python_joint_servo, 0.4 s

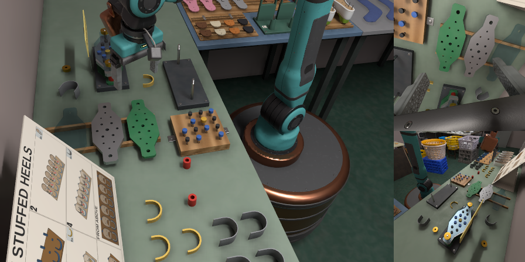R joints -22 0 95 -8 84 80, 629 199 1012, 7 -11 -99, 84 54 0, 97. Camera 650 865 1512, -19 -67 -72, -98 20 7
arm.servo_j([-0.386, -0.003, 1.655, -0.133, 1.466, 1.404])
arm.gripper.move(0.097)

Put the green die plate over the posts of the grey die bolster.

arm.servo_j([-0.342, 0.001, 1.782, -0.200, 1.414, 1.866])
